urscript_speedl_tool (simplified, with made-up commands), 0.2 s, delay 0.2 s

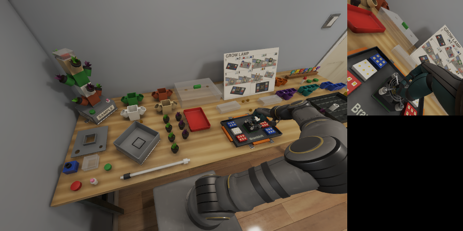R 436 530 440, 0 100 2, -27 -2 96, 4, tips 14 28 104, 13 51 106, 6 38 53. Base. Camera 603, 0 74 67, 100 0 0

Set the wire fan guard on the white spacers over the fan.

speedl(in_tool([0.002, 0.004, -0.045, 0.00, 0.00, -0.02]), a=5)
rq_move(236)
set_thumb([-0.002, -0.016, 0.002])
set_index([-0.001, 0.015, 0.003])
set_middle([0.000, 0.000, 0.000])
set_base([0.000, 0.000, 0.00])
